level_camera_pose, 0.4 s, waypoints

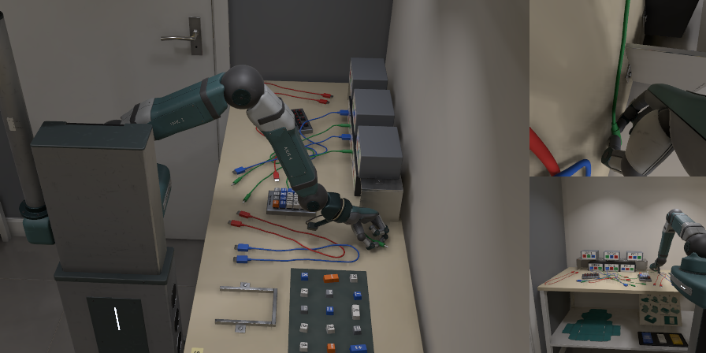R 312 1181 1272, 55 62 -56, 71 0 71, 1, tips 18 33 106, 19 55 108, 7 44 64. Base. Camera 1184, 0 60 80, 100 0 0
R578795568555562444571500571001t500500500i500500500m500500500 B500500500

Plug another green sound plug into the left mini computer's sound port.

R578788568555562444571500571000t500506497i503489494m500501498
